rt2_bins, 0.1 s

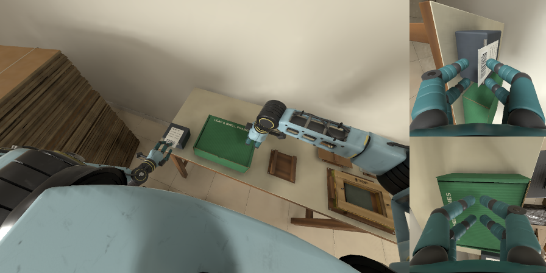R 468 -91 186, 18 -1 -98, -98 7 -18, 5, tips 19 -11 131, 19 10 130, -19 11 130, -19 -10 131. L 350 305 80, 88 -4 -47, 47 -2 88, 25, tips 19 20 131, 19 -21 131, -19 -20 131, -19 21 131. Base. Camera 116 22 728, 48 15 -87, 31 -95 0

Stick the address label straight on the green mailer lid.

0 128 128 128 128 128 128 255 128 128 128 128 129 129 128 129 129 128 128 128 130 128 128 128 127 128 197 128 128 128 128 128 128 128 128 128 128 128 128 128 128 128
